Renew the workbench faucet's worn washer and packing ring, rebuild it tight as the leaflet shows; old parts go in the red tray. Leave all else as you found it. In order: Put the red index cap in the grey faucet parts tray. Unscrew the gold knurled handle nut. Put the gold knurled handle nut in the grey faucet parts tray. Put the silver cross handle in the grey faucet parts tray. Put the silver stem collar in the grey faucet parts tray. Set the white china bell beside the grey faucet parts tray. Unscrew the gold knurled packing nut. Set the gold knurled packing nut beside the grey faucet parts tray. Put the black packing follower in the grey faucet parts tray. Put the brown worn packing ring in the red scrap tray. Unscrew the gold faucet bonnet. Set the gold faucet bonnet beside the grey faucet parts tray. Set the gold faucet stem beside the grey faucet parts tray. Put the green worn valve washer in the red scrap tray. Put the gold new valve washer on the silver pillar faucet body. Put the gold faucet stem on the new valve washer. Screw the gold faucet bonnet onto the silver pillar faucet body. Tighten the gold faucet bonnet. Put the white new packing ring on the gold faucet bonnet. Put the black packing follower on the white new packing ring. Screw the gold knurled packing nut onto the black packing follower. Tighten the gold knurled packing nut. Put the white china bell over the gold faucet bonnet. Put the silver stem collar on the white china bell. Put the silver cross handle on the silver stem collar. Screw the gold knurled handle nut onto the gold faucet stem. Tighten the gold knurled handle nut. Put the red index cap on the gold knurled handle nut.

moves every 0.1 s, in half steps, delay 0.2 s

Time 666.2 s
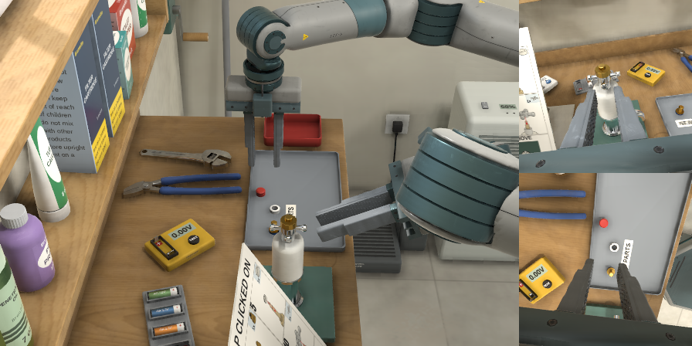C540 R498707504500600500599500483036e576649539 L518695446410543502502500600026e548620381

R512450431500638500500e498414452
R512452429500642500500e502408448
R514452427500644502500e496424446
R514456427500644502500e496444448
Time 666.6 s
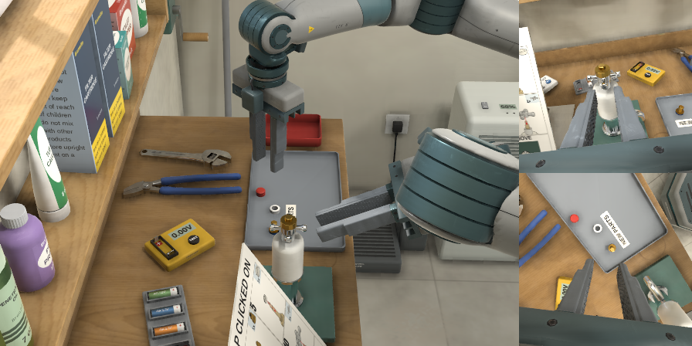C540 R499700493500600500560500420036e575640534 L518695446410543502502500600026e548620381

R514458427500644500500
R514460425500644500500
R514462423500644500500
R514464421500644500500
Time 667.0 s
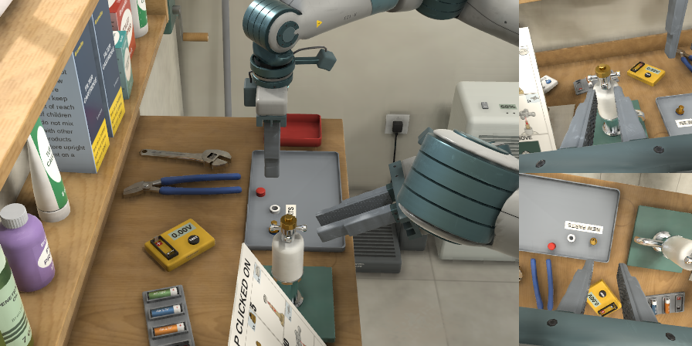C540 R501693482500600500486500401036e575629526 L519695446410543502502500600026e548620381

R514466421500644500500 L502498498
R514468421500644500500
R515470419500644502500
R515474417500646502500e500464428
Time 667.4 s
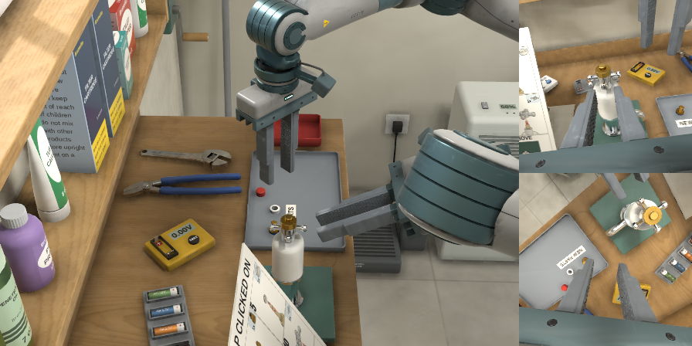C540 R503688469500600500419500441036e574622517 L518695446410543502502500600026e548620381

R517478415500636500500e500468424
R517484415500618500500
R514494423500584500500
R511508435500548500500
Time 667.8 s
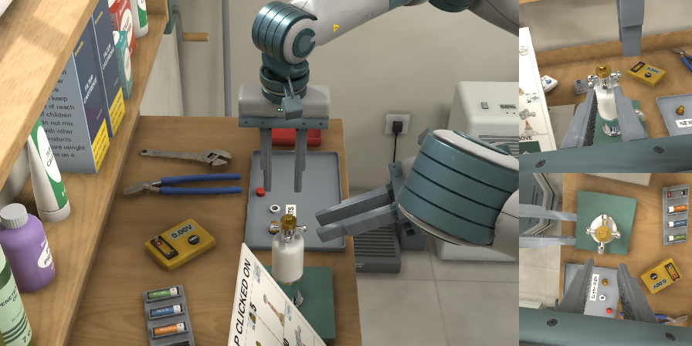C540 R505684456500600500401500514036e575616507 L518695445410543502502500600026e548620381

R510512457
hold
hold
hold
